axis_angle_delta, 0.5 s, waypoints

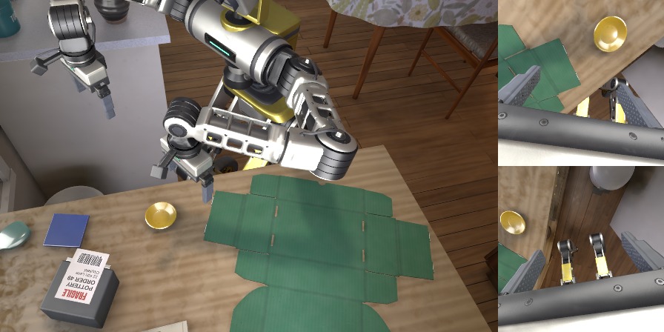R 448 -71 252, 0 0 -100, 0 -100 0, 110. L 410 216 181, 0 0 -100, 0 -100 0, 110. Base. Camera 718 643 952, -46 -38 -81, -70 71 6

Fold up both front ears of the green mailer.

right position: 0.0 0.1 0.0
left position: 0.0 0.1 0.0
base: 0.0 0.0 13.7
